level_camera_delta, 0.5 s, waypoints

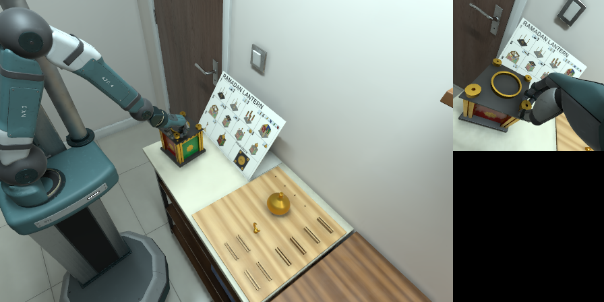R -177 763 790, -6 99 13, 88 -1 48, 17, tips 14 31 124, 24 62 126, 6 64 125. Base. Camera 943, 2 73 68, 100 -3 0

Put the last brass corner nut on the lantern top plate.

R499509499507508501485t502513496i498492498m500493498 B500500500
